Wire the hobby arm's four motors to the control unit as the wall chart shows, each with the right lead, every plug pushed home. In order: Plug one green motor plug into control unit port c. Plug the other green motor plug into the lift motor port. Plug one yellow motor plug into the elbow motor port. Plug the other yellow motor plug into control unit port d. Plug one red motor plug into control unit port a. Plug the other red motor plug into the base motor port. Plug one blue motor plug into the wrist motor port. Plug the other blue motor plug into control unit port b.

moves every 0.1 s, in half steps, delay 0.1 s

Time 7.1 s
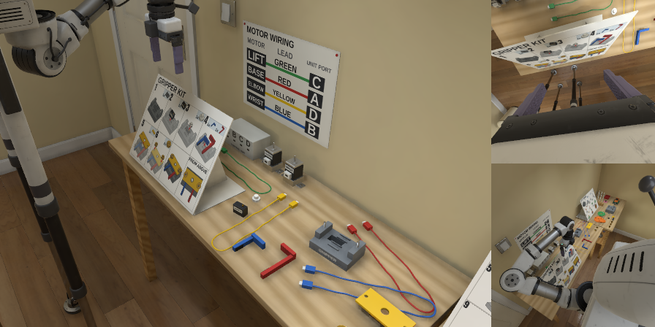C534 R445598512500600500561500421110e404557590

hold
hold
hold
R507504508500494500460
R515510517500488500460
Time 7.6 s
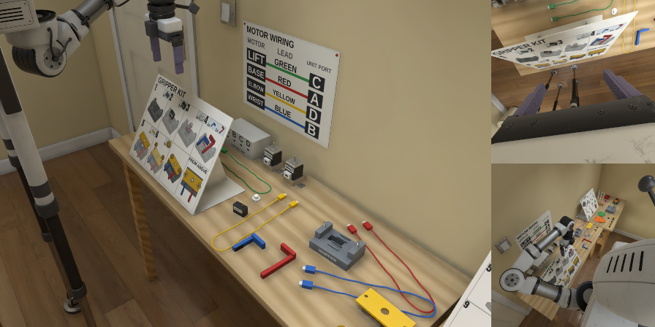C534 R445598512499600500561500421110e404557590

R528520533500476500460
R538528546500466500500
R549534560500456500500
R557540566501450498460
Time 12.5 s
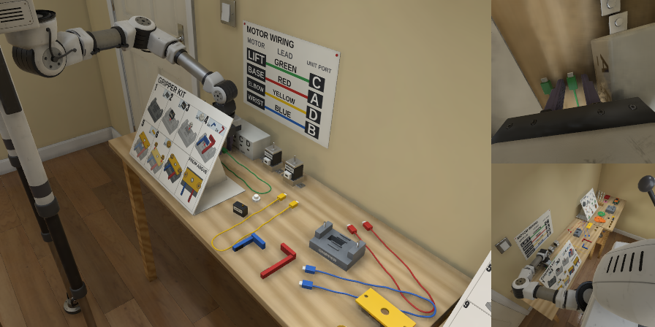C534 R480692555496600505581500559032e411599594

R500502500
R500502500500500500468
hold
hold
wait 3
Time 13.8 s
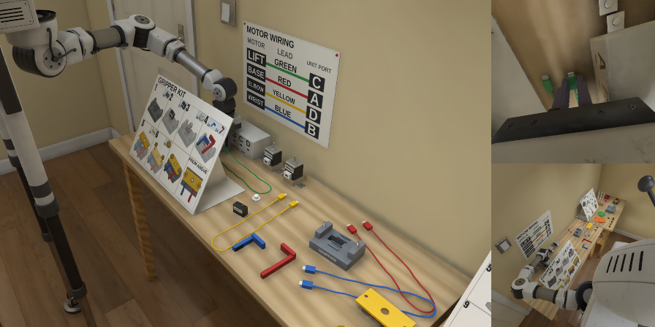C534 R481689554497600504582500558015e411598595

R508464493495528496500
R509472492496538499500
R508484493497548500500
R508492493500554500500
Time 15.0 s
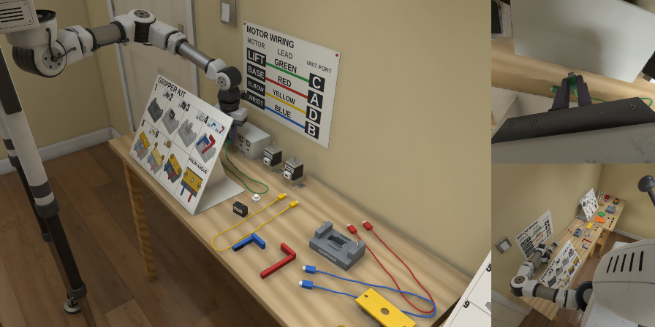C534 R486680550500600500588501453015e412593594

R508504496500550500500
R507512498500544500500
R504520498500532500500
R503524497500520500500
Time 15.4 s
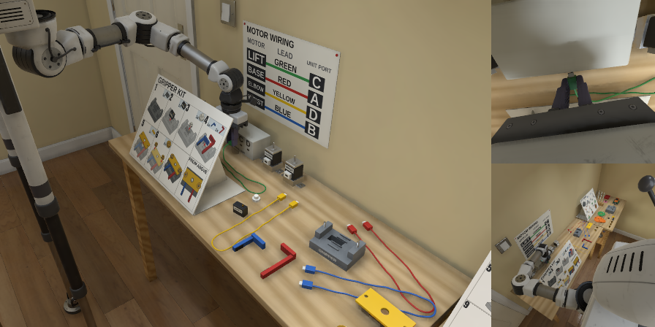C534 R488681550500600500565500424015e414594593

R501522498500510500500
R500518500
hold
R500504500
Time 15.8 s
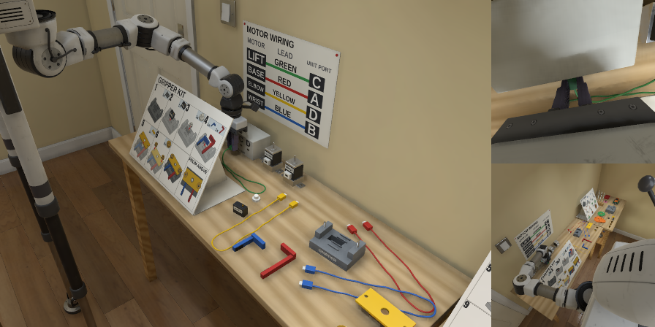C534 R488686549500600500560500420015e415596592

hold
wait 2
R506492492
R513486487
R512490492
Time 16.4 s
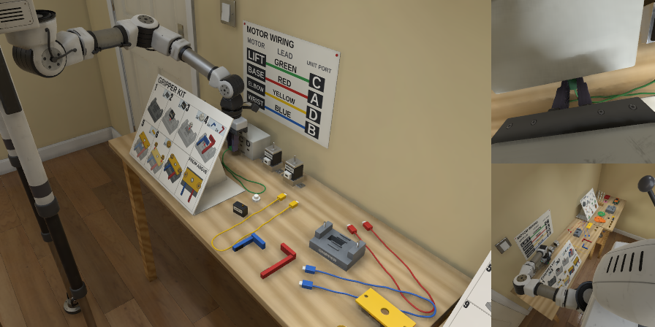C534 R488686549500600500561500420015e415597592

R507498501
R506502505
R506504505
R506506505
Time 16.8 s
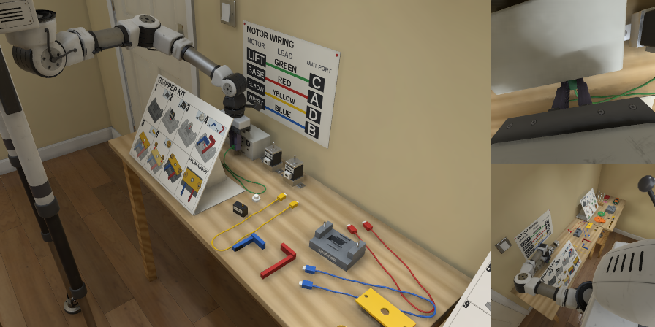C534 R490684548500600500561500420015e416596590

R506506505
R508504506
R509500508
R516500513
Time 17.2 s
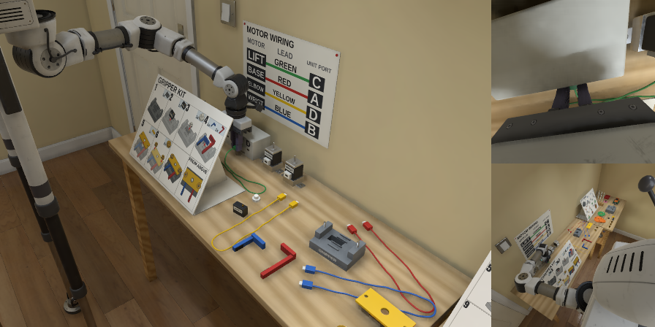C534 R491685549499600500560500420015e417597590

R522498518
hold
R523500519
hold
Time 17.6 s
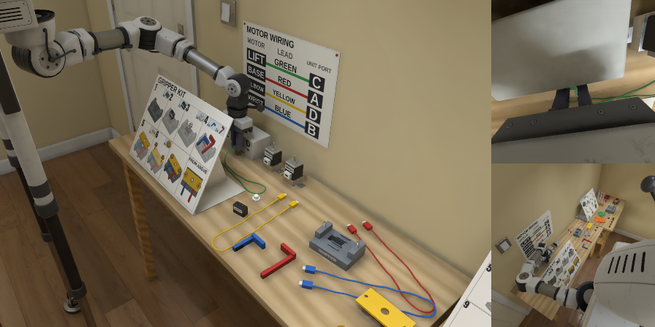C534 R491685549497600499560501420015e418598589

hold
R511498509
R500496500
R498496499
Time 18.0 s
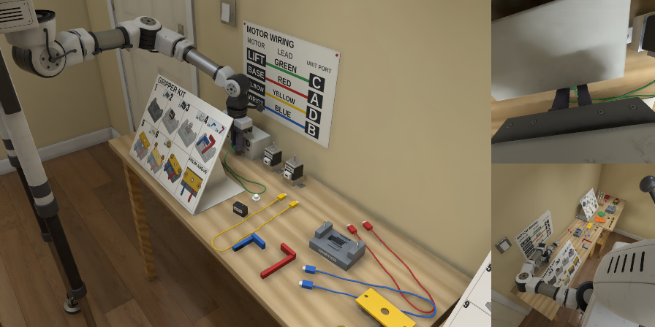C534 R491685549498600499560501420015e418598589

R500494500
R503496503
R508502506
hold
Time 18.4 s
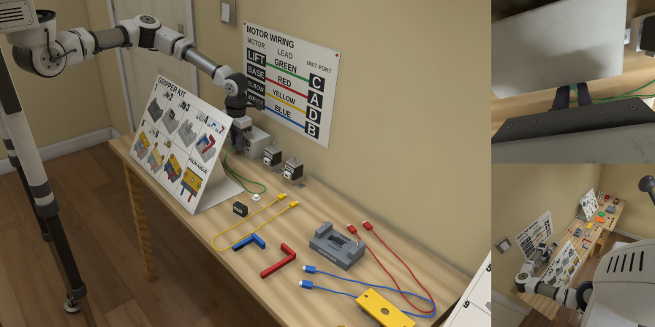C534 R492684549500600500561500420015e417597590

R505500504
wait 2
R500504500
R497508497
R497510497
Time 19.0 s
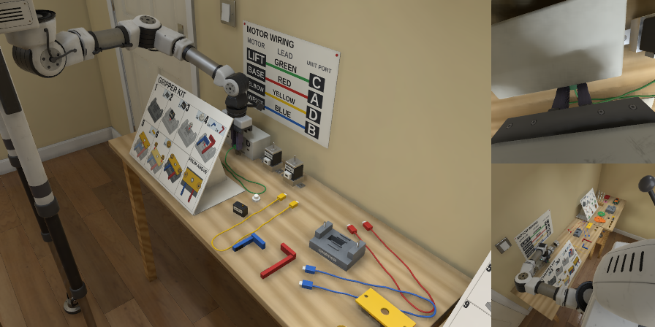C534 R492684549500600500561500420015e417597590

hold
R503510503
R506510505
hold
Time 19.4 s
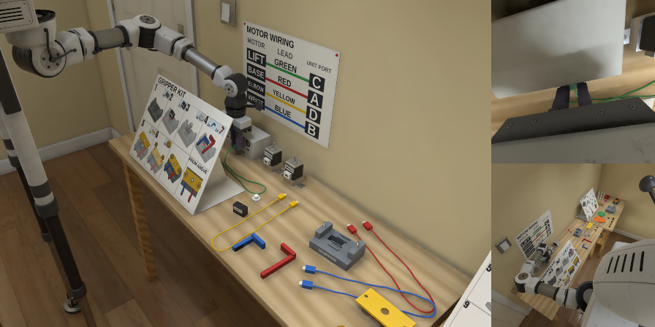C534 R492685549500600501561500420015e417597590

hold
hold
R500508503
R497506500
hold
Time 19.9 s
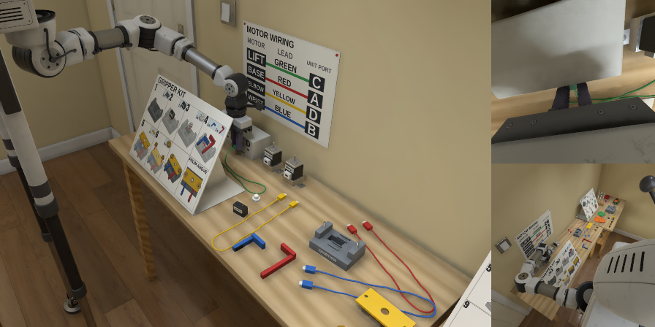C534 R492685549500600500560500420015e417597590

hold
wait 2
R500506503
R503506503
hold
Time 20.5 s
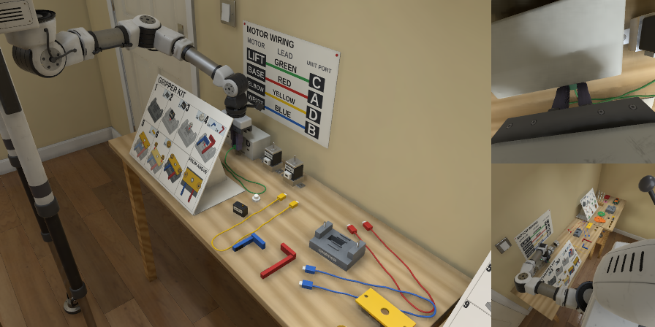C534 R492685549500600500560500420015e417597590

hold
R502506504
R503504505
R503502505
R505502507502500501500
hold
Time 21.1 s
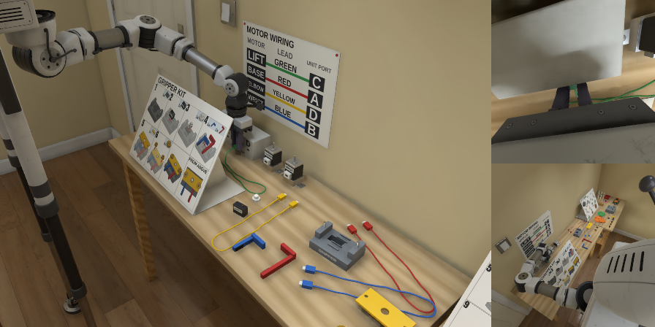C534 R492684549500600500560500420015e417597590

R503500505
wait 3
R505500507
hold
R503502505
hold
R504500508
hold
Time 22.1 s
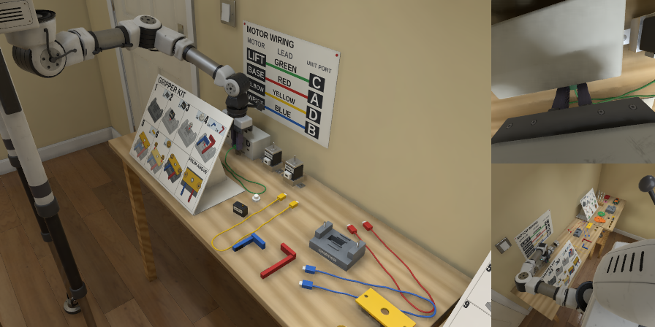C534 R492684549499600500560501420015e418597589

hold
R503500505
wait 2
R505500507500500500500
R505500507499500502500
R507500508
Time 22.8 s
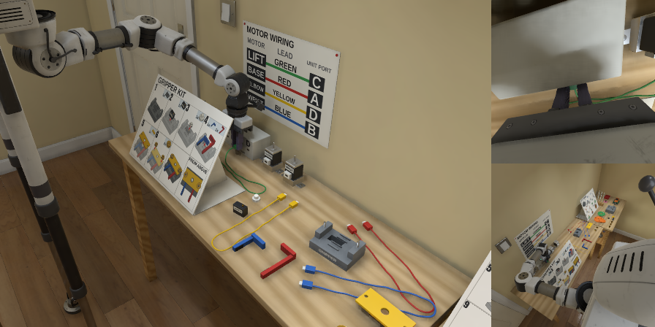C534 R492684549498600500560501420015e418597589

R508500509500500500500
R508500509500500500500
R510500510500498500500
R511500512499498502500
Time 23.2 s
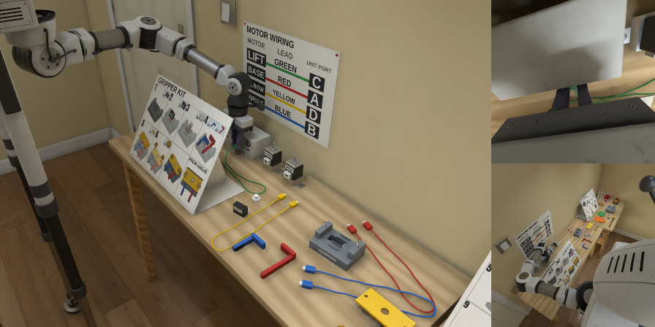C534 R492684549496600498560501420015e418597589

hold
R511502512502500501500
R511502512500500503500
R511500512
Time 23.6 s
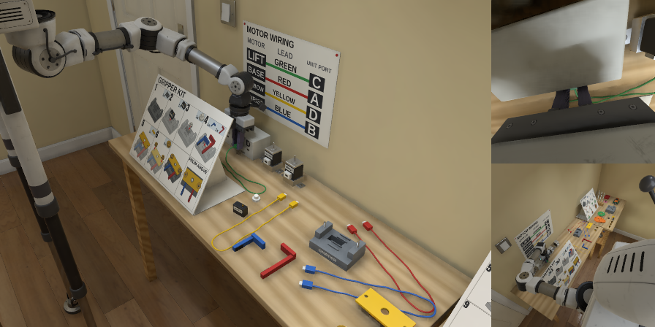C534 R492684549493600496560501420015e419598588

R511502512500498500500
R511502512499498502500
R511502514499500502500
R510502513499500502500
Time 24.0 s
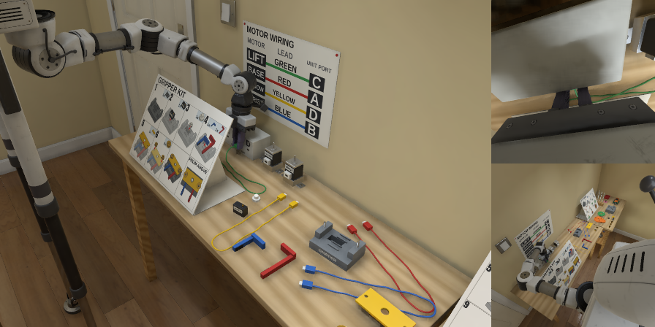C534 R492684549490599493560501420015e419599587

hold
R508502512499498502500
R507502511
R504500508
R502500507
hold
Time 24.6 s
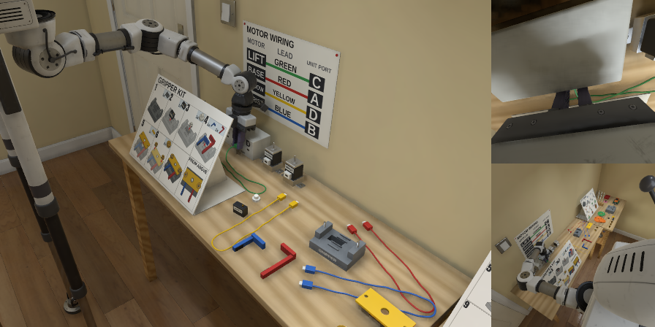C534 R492684549489599493560501420015e419599588

R502500507
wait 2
R501500506
hold
R502500507
hold
R505500507502500501500
R507502508
R507502508503500500500
R508502509501500498500
R510502510
hold
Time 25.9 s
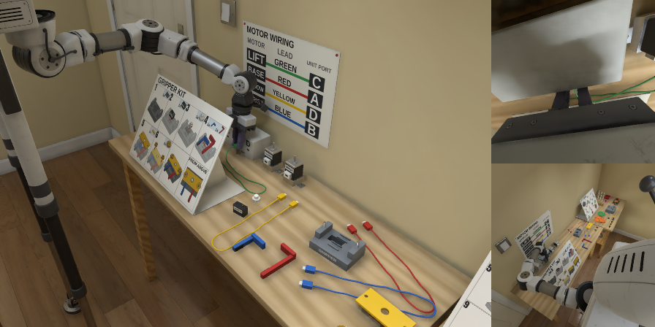C534 R492684549489599493560501420015e420599587

R500502500500500500500
hold
hold
R502502501
hold
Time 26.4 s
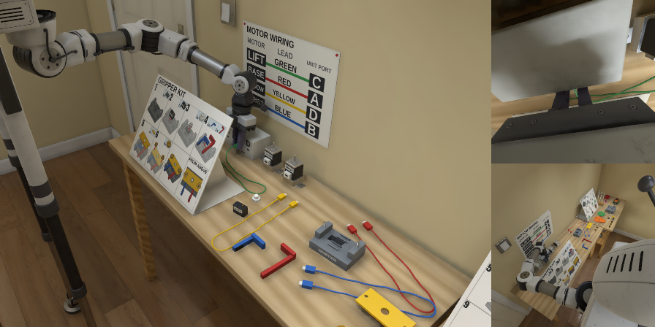C534 R492684549489599493560501420015e419599588

R502502501503500497500
R502502501506500492500
R502504501507500488500
R502504501508500486500
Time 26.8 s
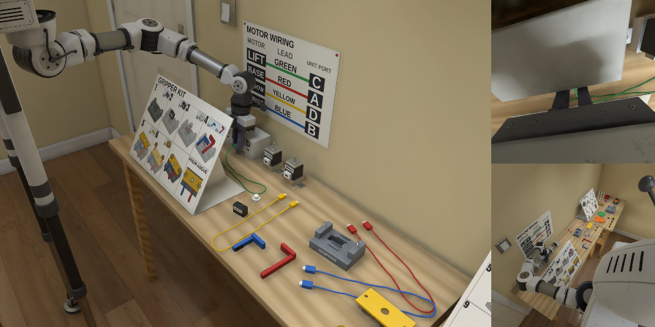C534 R492684549492600495560501420015e419598588

R504502501507500488500
R507502503
R512502507
R517502511
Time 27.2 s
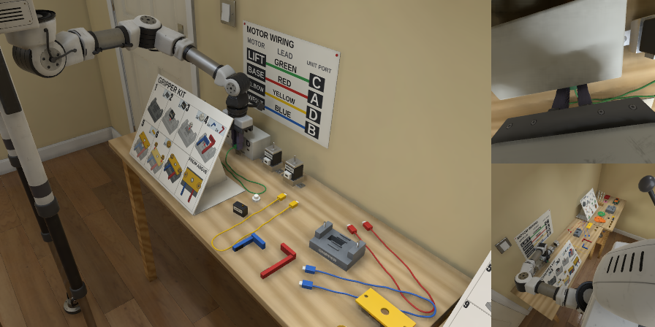C534 R492684549499600500561501420015e418597589

R520502514
hold
hold
hold
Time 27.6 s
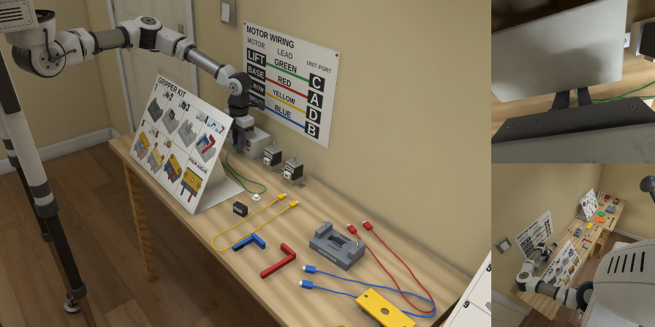C534 R493684550498600499561501420015e418597589

R506502505
R500502500
R498502499
hold
hold
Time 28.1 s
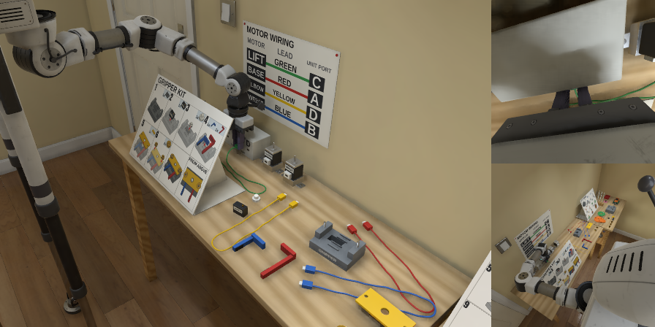C534 R493685550500600500561500420015e417597590

R498502499500500500515
hold
hold
hold
hold
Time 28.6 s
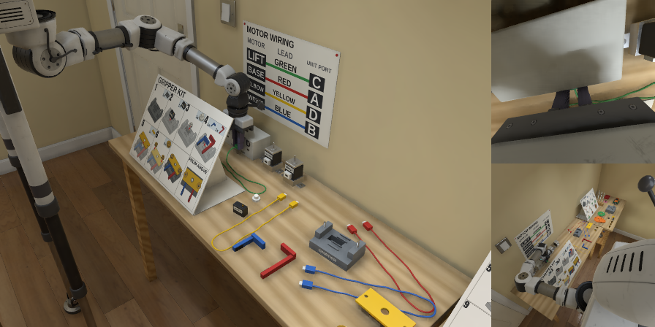C534 R493685550500600500561500421016e417597590

hold
R500494500
R500484500
R500474500500496500500
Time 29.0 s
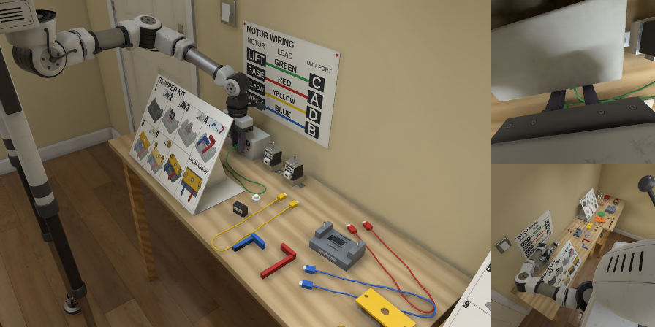C534 R493684549500600500561500420030e417597590

R496466499500490500500
R491464498500480500500
R484470497500468500500
R477482497500458500500
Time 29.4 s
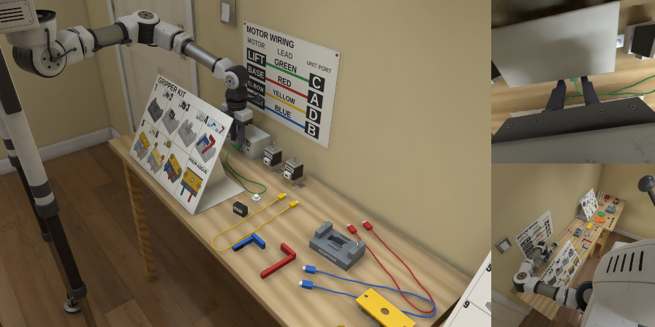C534 R492678549500600500567500426030e416593591

R474494497500450500500
R473502496500446500500
R473506496500446500500
R471506497500446500500
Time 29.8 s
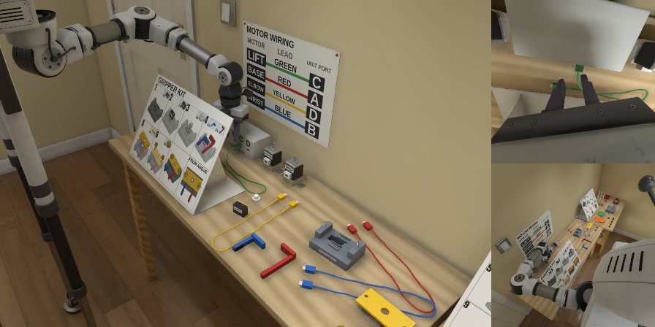C534 R486676548500600500589500454030e413590593

R470504496500444500500
R470504496500444500500
R471504495500444500500
R473504496500446500500
